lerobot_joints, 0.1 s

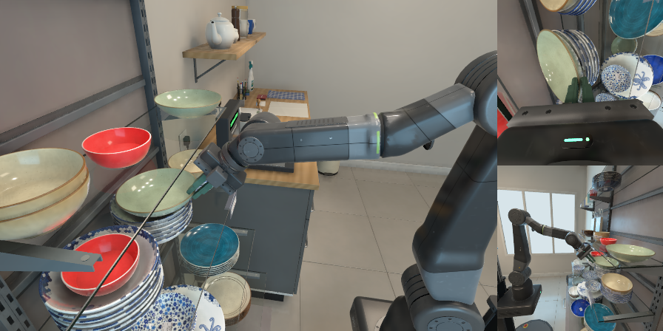R joints 5 14 87 6 35 82, 607 -99 140, 69 0 -72, -72 0 -69, 7. Torso joints 473. Camera 409 408 519, 12 -86 -50, -99 -15 2
{"j1.pos": 4.9, "j2.pos": 14.2, "j3.pos": 87.2, "j4.pos": 6.0, "j5.pos": 35.1, "j6.pos": 81.7, "grip.pos": 6, "t1.pos": 473.4}

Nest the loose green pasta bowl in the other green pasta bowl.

{"j1.pos": 5.0, "j2.pos": 13.8, "j3.pos": 87.5, "j4.pos": 6.3, "j5.pos": 34.4, "j6.pos": 81.4, "grip.pos": 0, "t1.pos": 473.5}
